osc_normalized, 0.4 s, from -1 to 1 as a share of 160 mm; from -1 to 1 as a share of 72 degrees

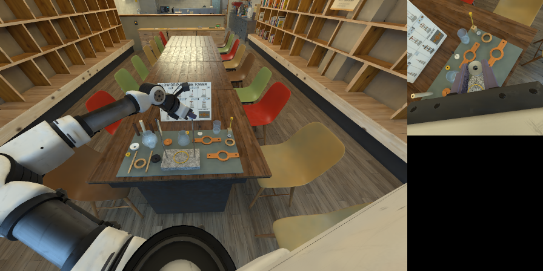R 758 -172 1081, 28 -63 -72, -92 -40 0, 25. Base. Head -22 44. Camera 246 -30 1466, 66 -26 -70, -37 -93 0

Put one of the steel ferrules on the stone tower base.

[-0.001, 0.000, -0.040, 0.000, 0.000, 0.000, 1.00, 0.000, 0.000, 0.000, 0.000, 0.000]
